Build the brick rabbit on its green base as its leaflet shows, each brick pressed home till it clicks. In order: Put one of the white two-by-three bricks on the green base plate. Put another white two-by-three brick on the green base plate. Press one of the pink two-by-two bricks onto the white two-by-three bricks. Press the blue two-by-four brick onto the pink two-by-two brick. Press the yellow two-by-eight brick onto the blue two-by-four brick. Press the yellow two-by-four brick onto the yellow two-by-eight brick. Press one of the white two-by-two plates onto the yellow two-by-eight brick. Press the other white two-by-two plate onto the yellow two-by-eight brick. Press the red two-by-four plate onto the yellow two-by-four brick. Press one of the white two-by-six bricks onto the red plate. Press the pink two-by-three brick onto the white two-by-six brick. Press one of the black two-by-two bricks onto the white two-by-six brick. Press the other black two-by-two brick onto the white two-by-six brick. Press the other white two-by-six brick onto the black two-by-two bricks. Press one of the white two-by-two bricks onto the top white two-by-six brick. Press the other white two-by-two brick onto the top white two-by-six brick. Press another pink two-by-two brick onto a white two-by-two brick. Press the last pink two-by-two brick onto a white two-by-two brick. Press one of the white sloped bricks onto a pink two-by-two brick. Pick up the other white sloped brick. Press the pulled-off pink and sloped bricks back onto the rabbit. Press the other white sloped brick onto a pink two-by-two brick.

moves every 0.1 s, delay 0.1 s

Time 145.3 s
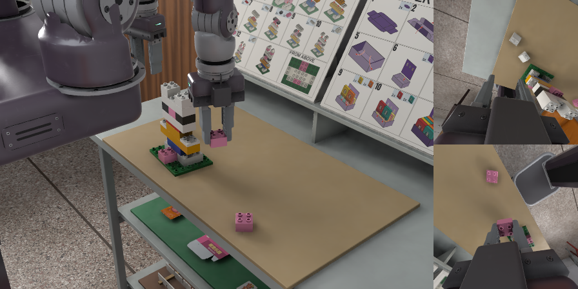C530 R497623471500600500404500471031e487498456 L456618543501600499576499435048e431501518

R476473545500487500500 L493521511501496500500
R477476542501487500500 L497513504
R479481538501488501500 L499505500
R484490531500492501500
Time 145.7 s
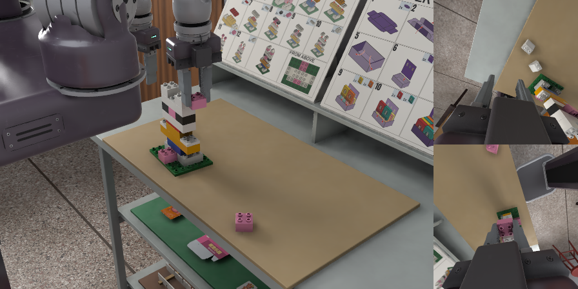C530 R486612490501600500411501454031e476492460 L452627549500600499579499439048e431508524

R489500521
R494504512
R498503504
hold
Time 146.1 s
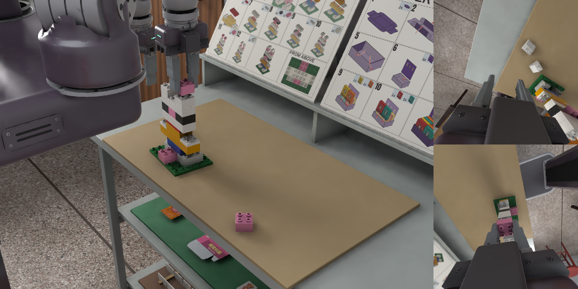C530 R481611500500600499415500448031e472493465 L452628549500600500579500439048e432509524

hold
hold
hold
hold
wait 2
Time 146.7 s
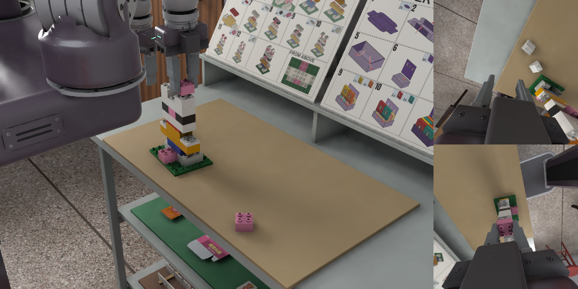C530 R481611500500600500415500448031e472493465 L452628549500600500579500439048e432509524

hold
L500499498
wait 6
R500502497500499500500
R500505497
R501504498
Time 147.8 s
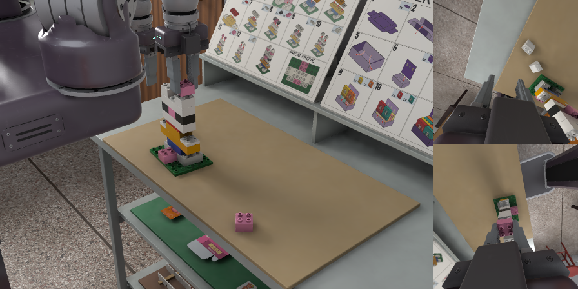C530 R481612499500600500415500447031e472494465 L452628549500600500579500439048e432509524

R501501500501500500500
R499500500
R498500499
R499500498
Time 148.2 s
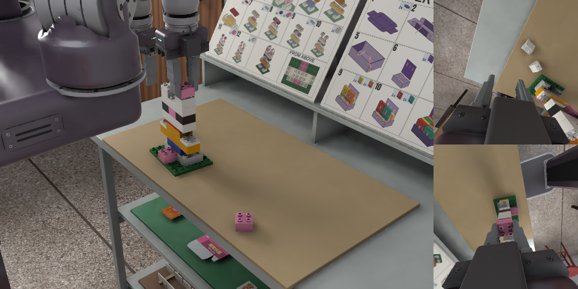C530 R481612499500600500415500447031e472494465 L452628549500600500579500439048e432509524

R500500497
R500503498
R500507499
R500508498
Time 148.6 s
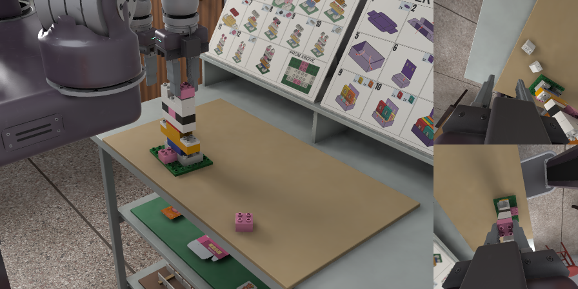C530 R481613499500600501415500447031e472494465 L452628549500600500579500439048e432509524

R500507498
R500504499
R500501499
hold
hold
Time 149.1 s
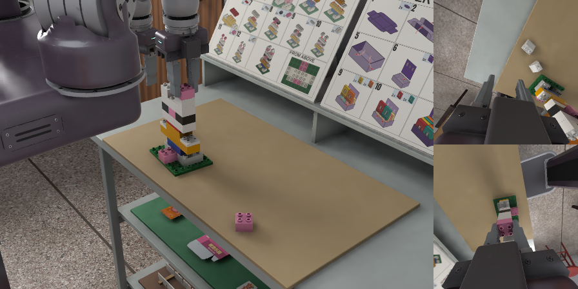C530 R481613499500600501415500447031e472495466 L452628549500600500579500439048e432509524

hold
R500501499500500500530
hold
hold
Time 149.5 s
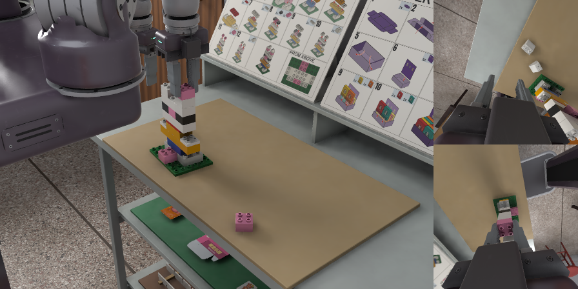C530 R481613499500600500415500447045e472495466 L452628549500600500579500439048e432509524

hold
R500494496 L500493497501501500500
R501487493 L500483495501504500500
R507483484500498500500 L501475487500508500500
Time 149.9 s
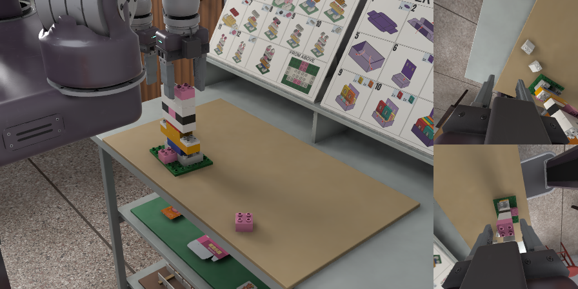C530 R481612499500600500415500447061e472495465 L452626548500600500579500438048e431508523

R514485470500496500500 L502472474500511500500
R519492458500494500500 L503478461500513500500
R522501451500493500500 L504491451500514500500
R524506448499492500500 L505501446499514501500
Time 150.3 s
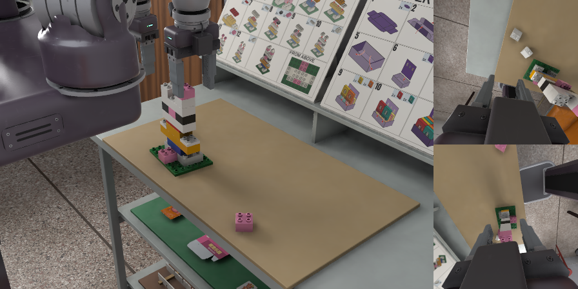C530 R488608486500600501419500442061e475488457 L454616537501600501567500426048e429498514

R524508448497492501500 L505506446499515501500
R523508448496492503500 L504508446499515500500
R522509448495492504500 L504509445499515499500e513502475
R522508448495493505500 L504509444499515500500e514503473
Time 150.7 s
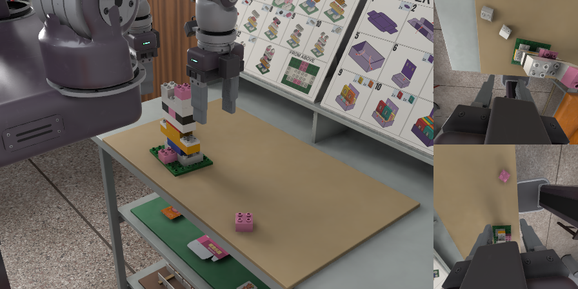C530 R499611464496600498426495433061e485487449 L456619514500600501550501413048e432497503

R522509448496493506500 L504509445499515500500e513504471
R522509448498492507500 L503507454499512500500
R522508448500492506500 L502503474499507500500
R517506460501494504500 L500501491
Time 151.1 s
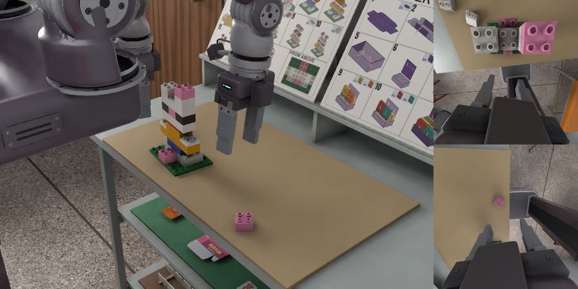C530 R509615443487599494435487425061e499490439 L458622494500600501533501406048e438498491

R507503481
R501500496
hold
L499500500
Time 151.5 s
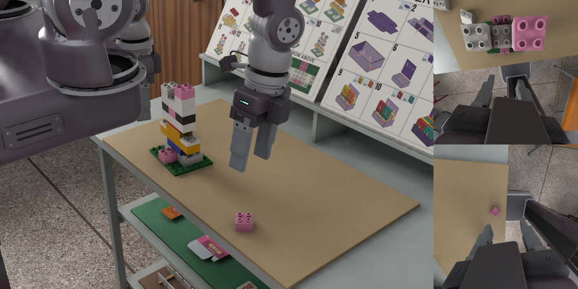C530 R512616435485599494438486423061e505492431 L458622493500600501532501405048e438499490

hold
hold
R499500500 L499500500
R499500501
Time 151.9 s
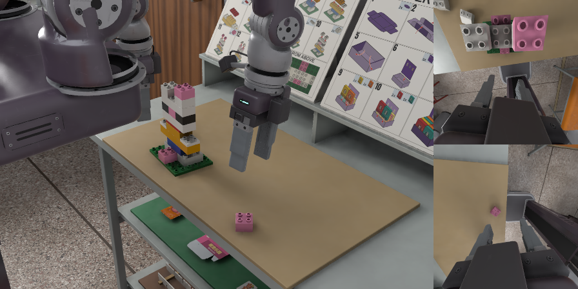C530 R512616435485599494438485423061e505492432 L459623493500600500532500405048e438499490

hold
hold
hold
R504500490501499499500 L506502493500501500500
R509502480501497498500 L514504485500503499500
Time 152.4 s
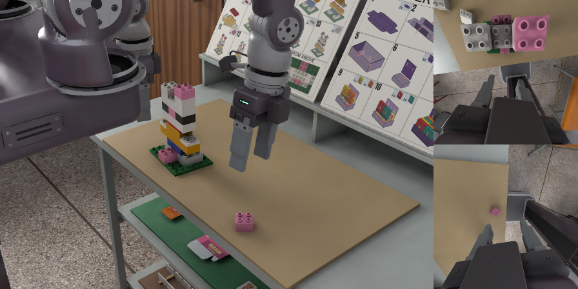C530 R512617435485599493438485423061e505492432 L458623493500600500532500405048e438499490

R515503469502495498500 L523506476500505499500
R519504462502494497500 L528507470500506500500
R522505456502494495500 L531509467499506500500
R523506454502493495500 L533510466499507500500
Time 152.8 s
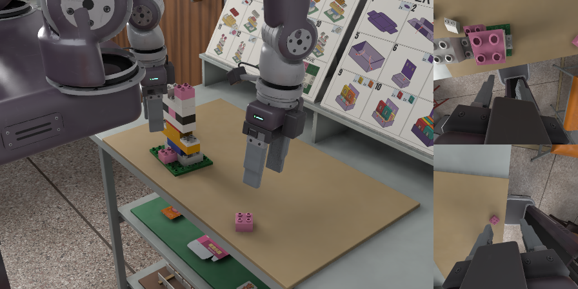C530 R519618423488599496443489419061e509493422 L468625485500600501526501403048e444503484

R523505454502493495500 L534510465499507500500
R523504455502493495500 L534510465499507499500
R520504459501494495500 L533510465499507499500
R516503465500494496500 L533509465499507499500
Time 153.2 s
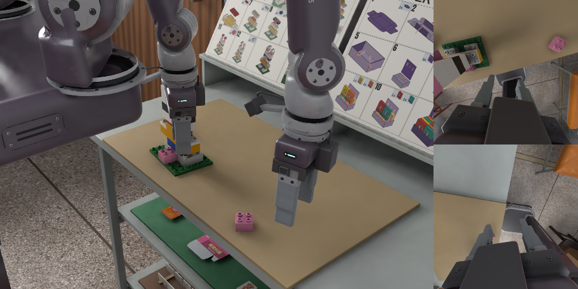C530 R529621404495600499450497413061e513496406 L483630470500600500516501401048e452510476

R512502474500496497500 L534509465499507499500
R508501483500497498500 L534510466499507499500
R504500492 L533513466500507499500
L532516468500507499500
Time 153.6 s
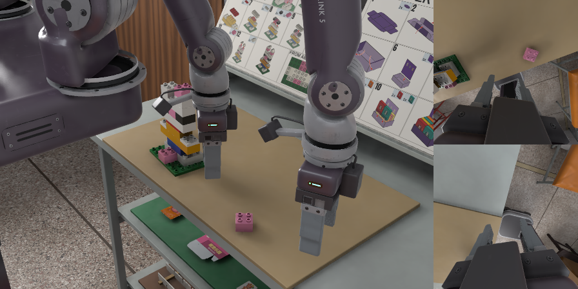C530 R535622393499600501456500410061e514498397 L497634456500600500506500400048e459520467

L526520473499507499500
L519523480499505499500
L511521488499503499500
L505517495
